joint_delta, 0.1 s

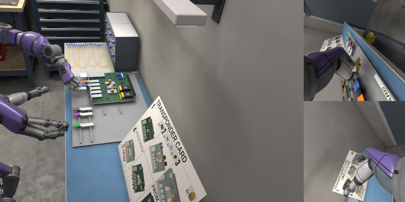R joints 39 75 41 139 -115 95 -42, 421 -356 414, 86 43 -27, 35 -89 -30, 96, tips 15 -12 123, 21 106 124, 4 106 125, -13 107 122. L joints 49 75 -38 118 91 -35 -79, 479 233 49, 64 -2 -77, 2 100 -1, 5, tips 15 -34 124, 15 -62 125, 7 -45 63, -10 -42 56. Torso joints 439. Base. Camera 487 -845 815, 28 74 -61, 96 -27 11

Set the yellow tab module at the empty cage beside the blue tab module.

R500500500500500500500500 L503482495484491495493495t502487496i502513496m500500501r500500501 B500500500
